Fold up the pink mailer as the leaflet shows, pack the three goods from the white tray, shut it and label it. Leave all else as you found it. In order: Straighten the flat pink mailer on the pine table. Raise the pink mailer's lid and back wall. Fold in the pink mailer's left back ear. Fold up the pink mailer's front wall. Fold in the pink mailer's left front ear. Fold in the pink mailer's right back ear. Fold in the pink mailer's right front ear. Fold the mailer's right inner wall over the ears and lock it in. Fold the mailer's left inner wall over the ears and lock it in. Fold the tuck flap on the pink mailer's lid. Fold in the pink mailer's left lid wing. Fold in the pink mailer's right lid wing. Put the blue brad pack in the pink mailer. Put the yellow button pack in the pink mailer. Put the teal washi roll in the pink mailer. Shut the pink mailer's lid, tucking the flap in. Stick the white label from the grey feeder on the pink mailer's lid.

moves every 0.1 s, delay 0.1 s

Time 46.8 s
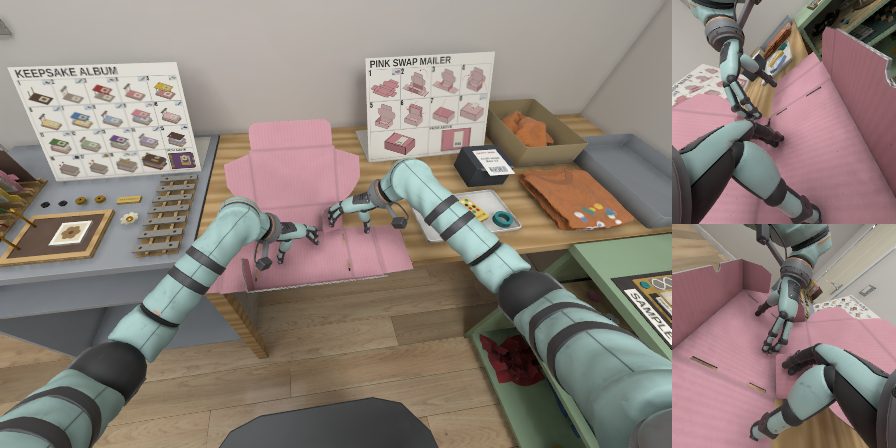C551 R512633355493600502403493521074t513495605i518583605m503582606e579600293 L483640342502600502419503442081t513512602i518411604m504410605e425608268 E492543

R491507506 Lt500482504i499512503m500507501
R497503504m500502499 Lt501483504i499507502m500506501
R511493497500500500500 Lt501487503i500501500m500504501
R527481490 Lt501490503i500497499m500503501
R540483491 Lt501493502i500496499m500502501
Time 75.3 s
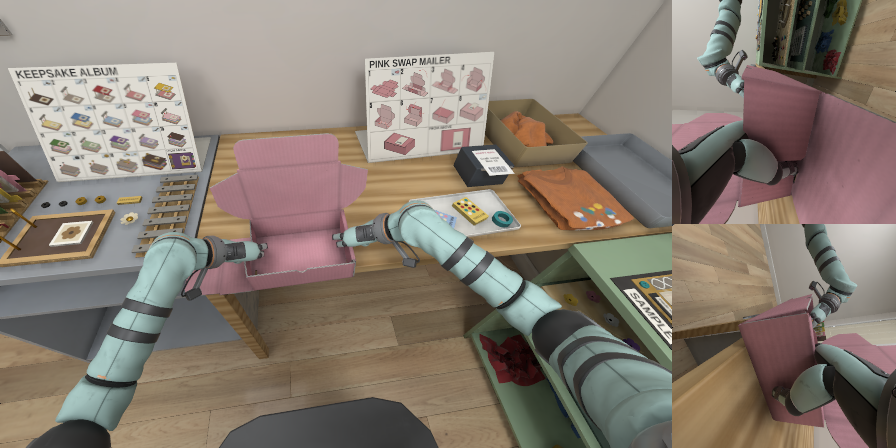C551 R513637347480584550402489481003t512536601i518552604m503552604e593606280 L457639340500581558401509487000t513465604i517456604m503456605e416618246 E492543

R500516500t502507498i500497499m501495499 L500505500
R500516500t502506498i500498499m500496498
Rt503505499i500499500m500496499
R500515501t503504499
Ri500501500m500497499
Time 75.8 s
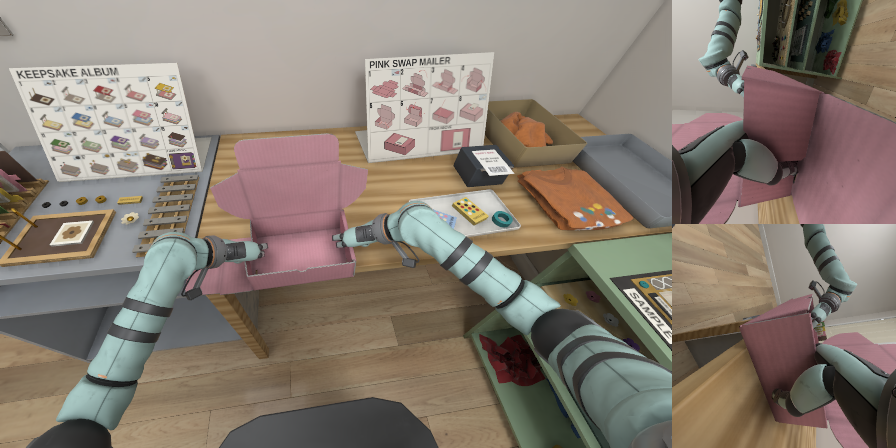C551 R512637347480585549402488481005t511534602i517552604m503552605e593606281 L457639340500581558401509487000t513465604i517456604m503456605e417618246 E492543

R500514501t502503499m500498499 L500504500t502470483i499519489m501512493
R500511501t500501500i500500499m500499500 L500502500t500489496i500507497m500504498
R500508501t499500500i500500501m500501500 L500500500t500501500i500499500m500499500
R500504501t500499500i500501500m500501500 L500497500t500501500i500499500m500499500
R500501501t500498500i500502501m500502500 L500496500t500501500i500498500m500498500
Rt500498500i500503500m500503500 L500496500t500501500i500498500m500498500
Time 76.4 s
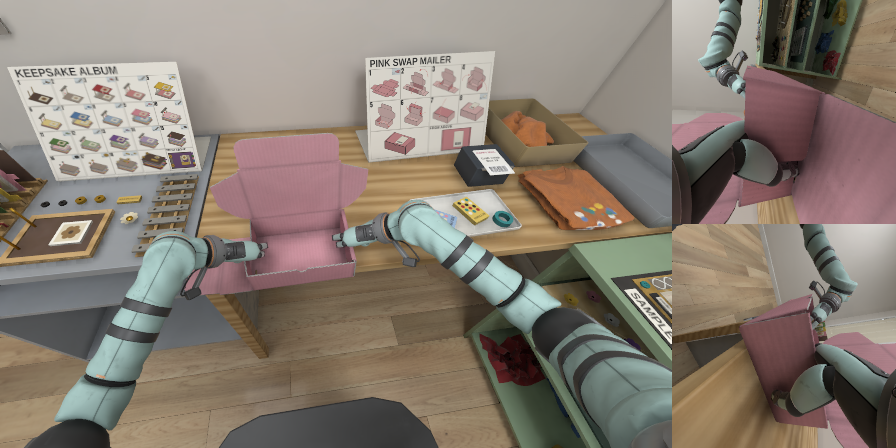C551 R513637346481585548402489481008t511532602i517553604m503553605e593605280 L457638339500582558401509488001t514468605i517454605m503454606e416618245 E492543

Rt500492501i500506501m500506500 Lt500505500i500494500m500494500
Rt501490501i500506500m500506500 L501498499t499512499i500488500m500489499
Rt501490502i500504501 Lt499514499i500486500m500487499
Rt501492501 Lt499511500i500491501m500490500
Rt501495501 Lt500506500
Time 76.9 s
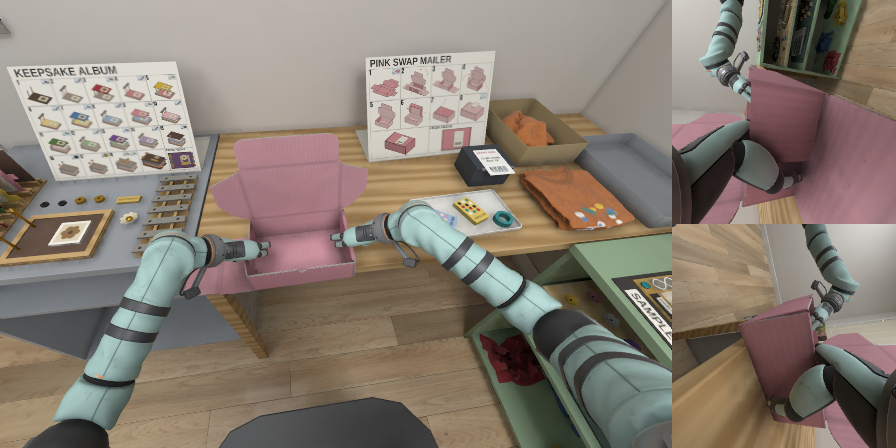C551 R513637346481585550402489481023t511523603i518560604m503559605e593606279 L457638339500582558401509488020t513477604i517444605m503445605e416618245 E492543

L499500500t500502500i500499500
hold
hold
Ri500501500
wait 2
R500493497495500498500t500494500i500505500m500506500 L499491496495498500500t500506500i500494500m500494499
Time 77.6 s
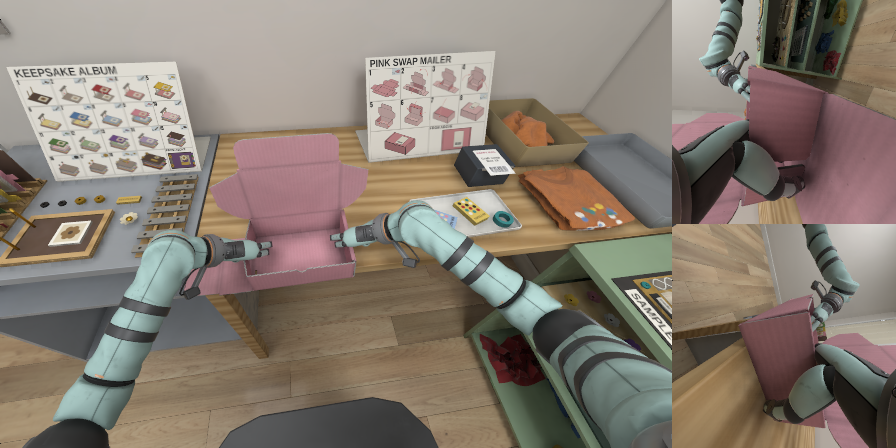C551 R513637346481584550402489481029t512518604i518561605m503560605e593606279 L457638339500582558401509488030t513482604i518440605m503439605e416618245 E492543

R500483495490501497500t500489500i500511500m500511500 L498481492490497499500t500512500i500488500m500488499
R499473493488504496500t500484500i500515500m500516500 L498476491487496498500t500516500i500484500m500484500e490491513
R497467491488507495500t500482500i500518500m500518500 L499475490487494498500t500518500i500482500m500482500
R496468491488509494500t501481499i500517499m500519500 L500473490487493498500t500519499i500485500m500482500
R494473493488511495500t501485499i500513499m500514500 L499473491487493497500t500515498i500486498m500485499
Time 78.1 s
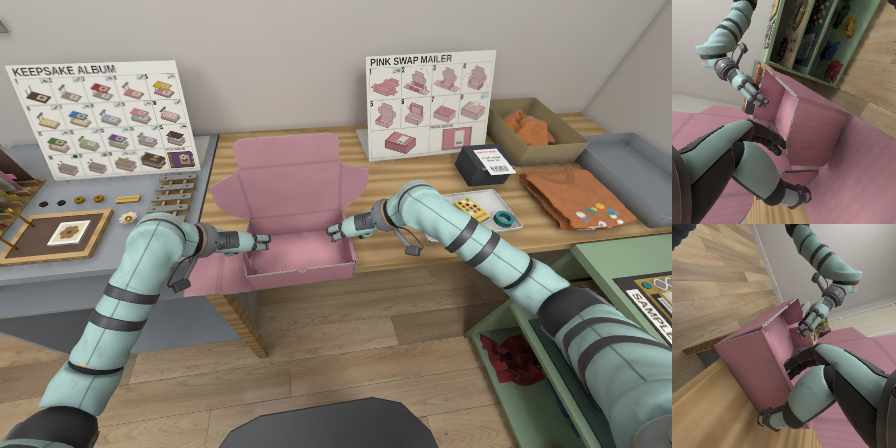C551 R512627343489593536401492488058t512504605i518576606m503575605e595598286 L456629335498590543402508479061t512497604i518424605m503424605e412614249 E492543

R486483497487513497500i500508499 L497480490488492495500
R478492500487513499500 L495488488489492493500
R470496502488513499500 L487494485491492491500
R466498503489513500500 L480496481493492490500e489503479
R469506504490513501500 L480497479494492489500e491505475
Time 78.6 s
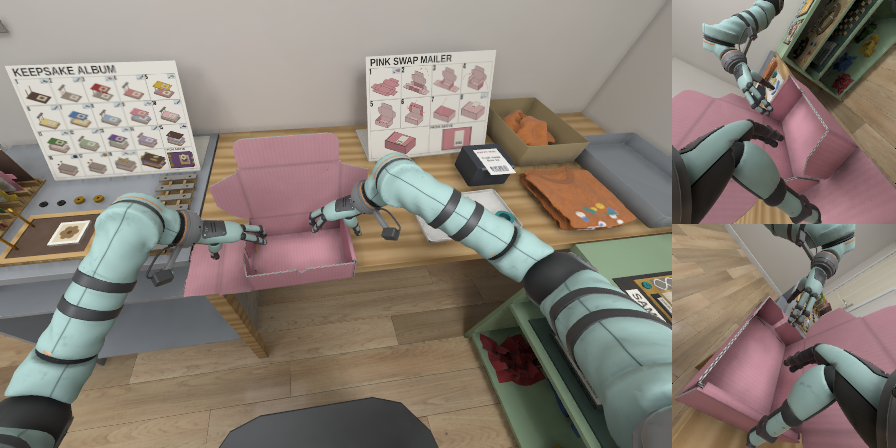C551 R501619341500599512401498515080t513490603i518588605m503589605e583590298 L452620327505598522409513462081t512511603i518410604m503409604e403610248 E492543

R477517504492511502500 L483499479495493488500e493506473
R492531503495509503500 L487504477499493488500
R504542501498506503500 L489510474503494488500
R506536499500503503500 L488518471504494488500
R504525499e497515488 L486524469504494488500
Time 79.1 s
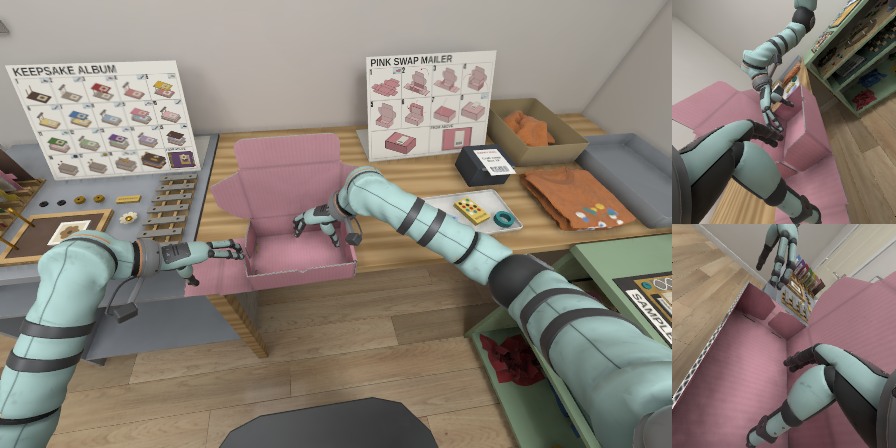C551 R495634343497600501405497531080t513490603i518588605m503589605e578598294 L444623315525595521420532450081t512511602i518410603m503409604e404616226 E492543

R501518499 L486528469504495489500e524513453
R500515499 L487528472503496491500e524510461
R501510499 L493518483502497495500e514505478
R502510499m501502501 Le503501494
Rt501503501 L501501501499500500500
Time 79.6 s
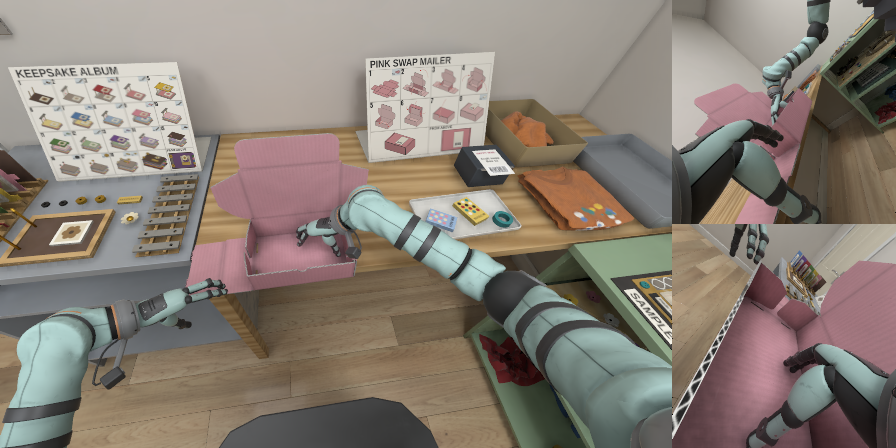C551 R495640344496600502405496532080t512487602i518588605m502588605e576601294 L438635303537588529430547447081t512511602i518410603m503409604e413620210 E492543

Rm502502501 L501499502
Rm501503501 L499501500500500499500t500504498i500496498m501496498
Rt501504502m501503501 L493516496504500495500t500509495i500490494m501491494
Rt501505502 L488531493509498490500t502514492i500487491m500487491e523508490
Rm501504501 L491537495510497488500t501511493m500490493e529510494
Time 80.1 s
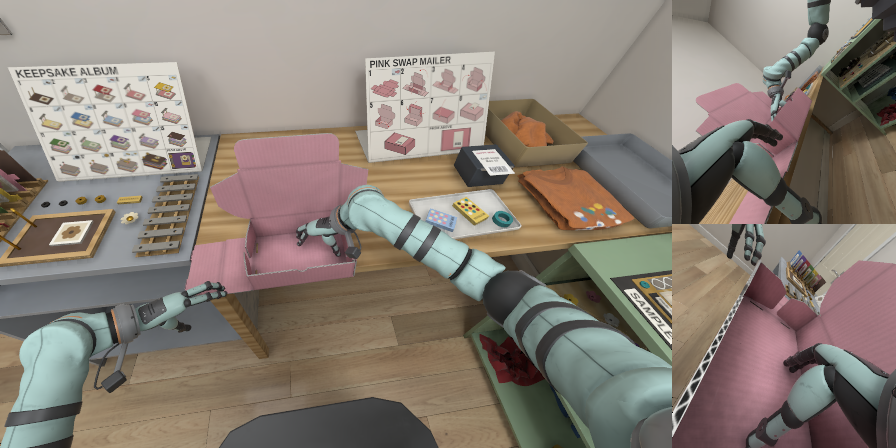C551 R494640344496600502405496532080t513487602i518588605m503588605e576601294 L437639303540586531432551447081t512515601i518407602m504406602e414621209 E492543

Rt501505502m502504501 L498538498508496490500t500507495
L504535502506495493500
Rm502504500 L507529505504494495500i500499500m500499500e513504503
Rt501505502 L505518513502494498500e503502508
L501507520500496500500e497500513
